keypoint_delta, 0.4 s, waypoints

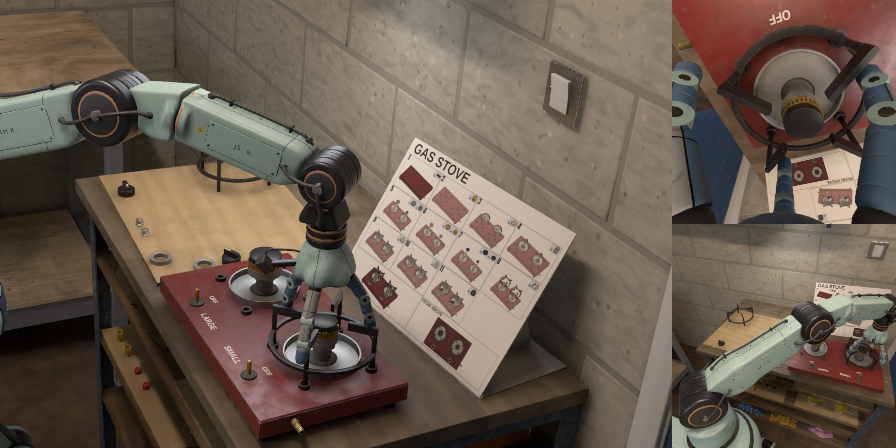R 34 863 1335, 1 100 1, 30 -1 95, 142, tips 0 -86 145, 69 39 148, -67 40 148. Base. Camera 988, 3 46 89, 100 -7 0

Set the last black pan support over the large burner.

R500494500501501503498501495t500508502i498499500m501498499 B500500500
